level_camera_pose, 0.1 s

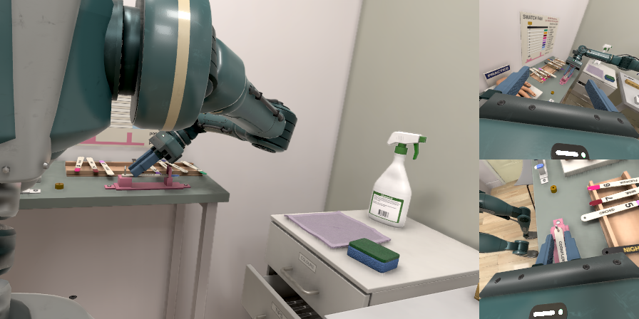R -226 271 944, -68 67 -31, -42 0 91, 22. L -519 46 741, 62 18 77, 78 -4 -62, 110. Camera 318, 3 22 98, 99 -13 0
R443568486432567469458500591022 L370511435562518577578496438110

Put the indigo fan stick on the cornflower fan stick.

R443567486432567469458500591030
